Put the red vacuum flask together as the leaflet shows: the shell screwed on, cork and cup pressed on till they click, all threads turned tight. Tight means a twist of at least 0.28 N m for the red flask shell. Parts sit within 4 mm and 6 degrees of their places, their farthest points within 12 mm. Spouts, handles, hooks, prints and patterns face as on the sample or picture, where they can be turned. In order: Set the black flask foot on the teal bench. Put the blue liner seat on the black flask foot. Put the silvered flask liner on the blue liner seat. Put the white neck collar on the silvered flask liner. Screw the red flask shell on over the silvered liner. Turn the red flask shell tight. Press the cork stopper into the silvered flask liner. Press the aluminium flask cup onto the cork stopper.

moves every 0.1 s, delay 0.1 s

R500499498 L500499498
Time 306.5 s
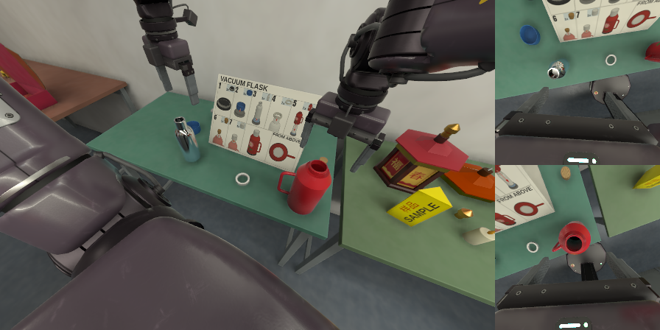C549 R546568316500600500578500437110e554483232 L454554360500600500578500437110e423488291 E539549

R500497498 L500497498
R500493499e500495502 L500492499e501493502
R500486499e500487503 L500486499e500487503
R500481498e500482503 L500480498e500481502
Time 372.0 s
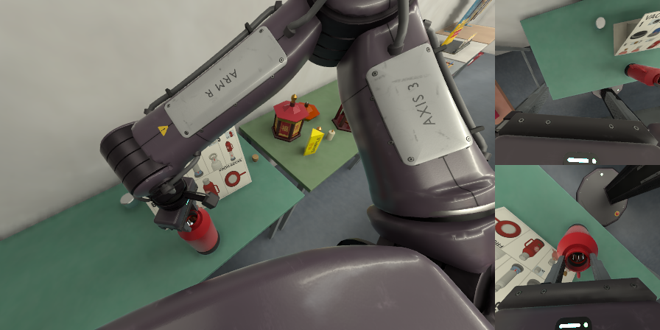C551 R462611290500600500488500401047e526506308 L366553262500600500595500531110e408487198 E482552

R502505499
R502505499
R502506498
R503506498
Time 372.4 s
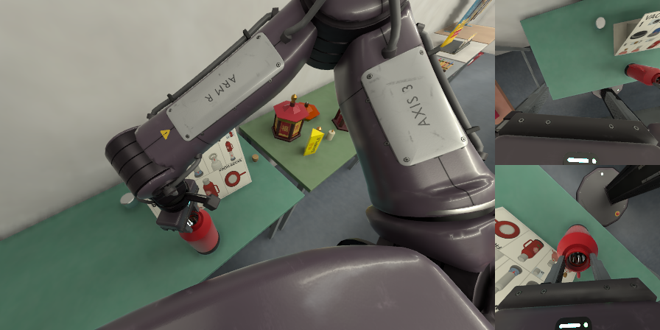C551 R462614290500600500488500401047e525507308 L366553262500600500595500531110e408487198 E482552

R502506499
R502505499
hold
hold
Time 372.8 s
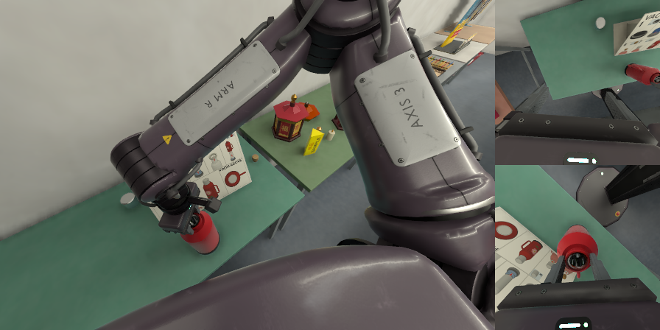C551 R462616290500600500488500401047e525508309 L366553262500600500595500531110e408487199 E482552

R502503500
R502504500500502500500
R502504499501511500500
R502504499501522500500
R502504500500535500500
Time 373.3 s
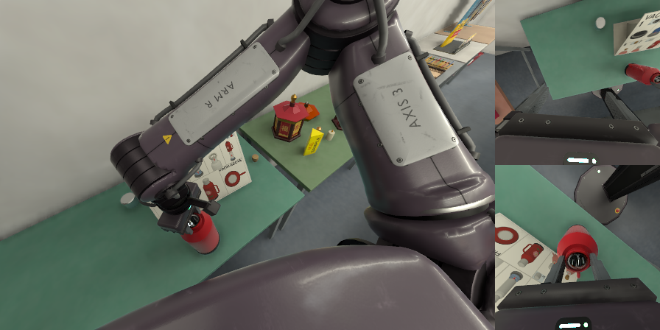C551 R462616290500600500471500404047e525509310 L366553262500600500595500531110e408487199 E482552

R502504500500545500500e499514508
R502504500501550500500e499514508
R502504500501551500500e498516508
R502504500500551500500e498516508
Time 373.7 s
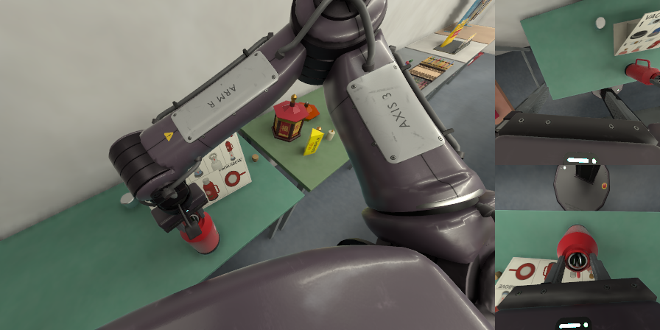C551 R462616290500600500415500447047e526515314 L366553262500600500595500531110e408487199 E482552

R502505500500551500500e498515507
R502505500500551500500
R502505500500551500500
R503505500500551500500e499508503
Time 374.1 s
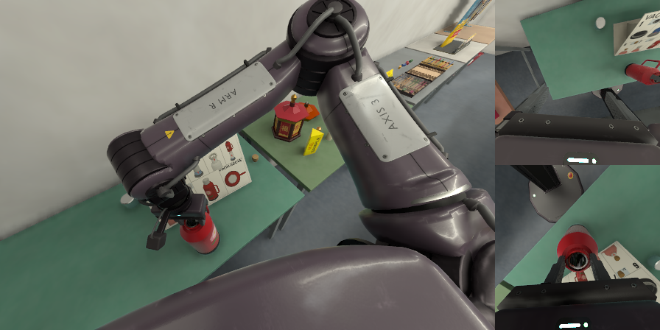C551 R462616290500600500402500520047e526520317 L366553262500600500595500531110e408487199 E482552

R503505500500551500500e499503501
R503505500500551500500e498505501
R503505500500551500500e498502500
R503505500500551500500e499504501
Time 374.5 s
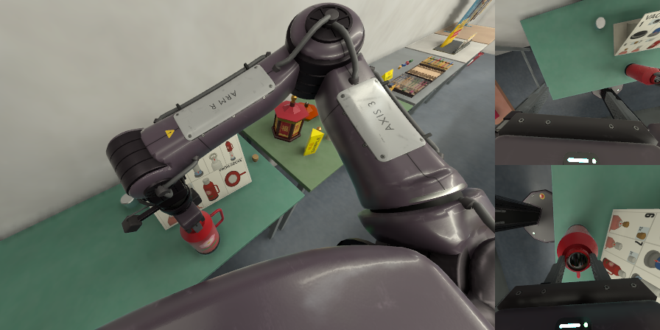C551 R462616290500600500451500587047e526520317 L366553262500600500595500531110e408487199 E482552

R503505500500551500500e499504501
R503505500500551500500e499503501
R503505499500549500500e499507503
R504505499500540500500e499510504
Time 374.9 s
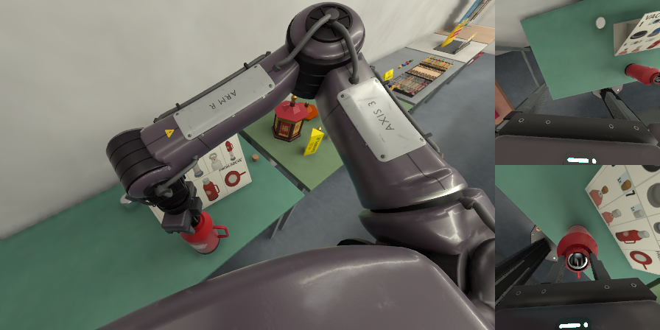C551 R462616290500600500522500598047e526521317 L366553262500600500595500531110e408487199 E482552

R503505499500529500500
R503505499500516500500
hold
hold
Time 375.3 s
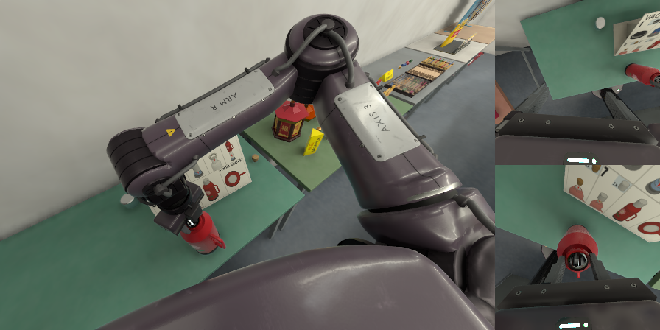C551 R462616290500600500541500591047e526523318 L366553262500600500595500531110e408487199 E482552

R503502499
R503500499500500500514e499494497
hold
hold
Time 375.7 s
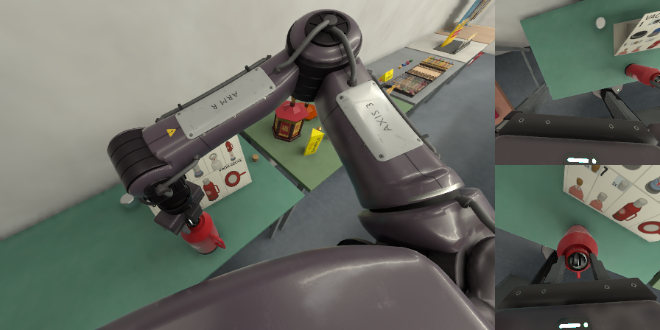C551 R462616290500600500541500591052e526522317 L366553262500600500595500531110e408487198 E482552

R502499499
hold
R500500499
R500500499500499500500
R500500499500489500500
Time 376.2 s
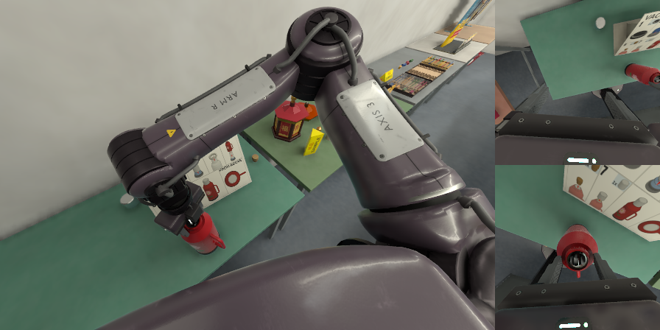C551 R462616289500600500540500591061e526522317 L366553262500600500595500531110e408487198 E482552

R501500499500477500500
R501500499500464500500
R502499500500454500500e499486493
R502499500500450500500
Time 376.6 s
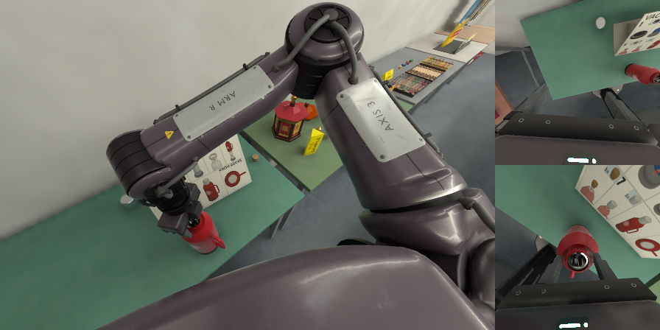C551 R462616289500600500499500600061e525518315 L366553262500600500595500531110e408487198 E482552

R501499499500449500500
R501499499500448500500e497486491
R501500500500448501500
R502500499500448500500
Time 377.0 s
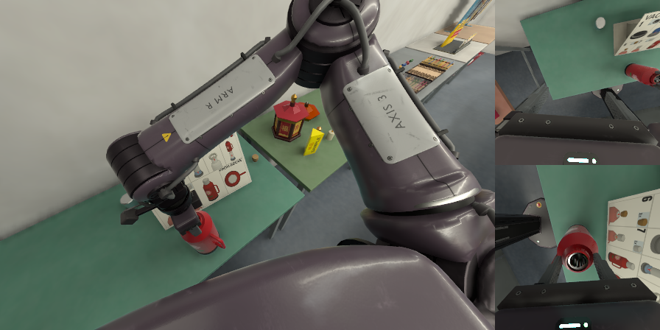C551 R462616290500600500429500570061e525512312 L366553262500600500595500531110e408487199 E482552

R502499499500448500500e496486488
R501499499500449500500
R501499499500449500500
R501500500500449500500e496487488
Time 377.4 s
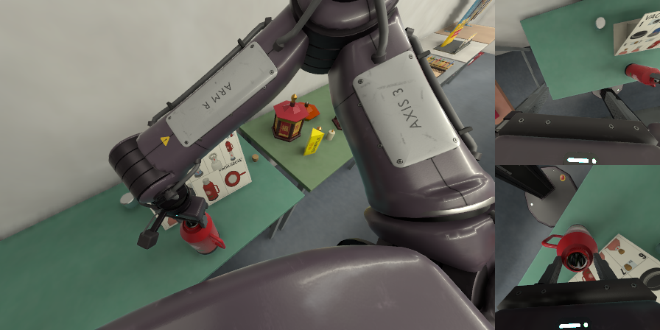C551 R462616289501600500401501490061e524506307 L366553262500600500595500531110e408487199 E482552

R502500500500448500500
R502499499500448500500
R501499499500448500500e496487485
R501499499500449500500
